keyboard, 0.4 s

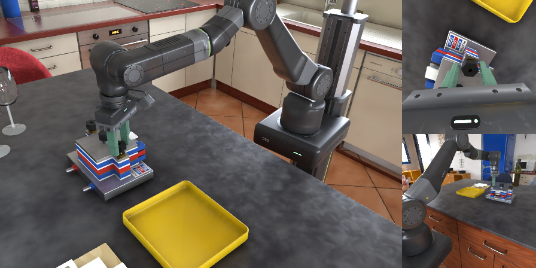R -187 504 736, 0 100 0, -32 0 -95, 42. Base. Camera 628, 2 53 85, 100 -4 0

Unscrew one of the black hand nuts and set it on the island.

> f1 e11 x40
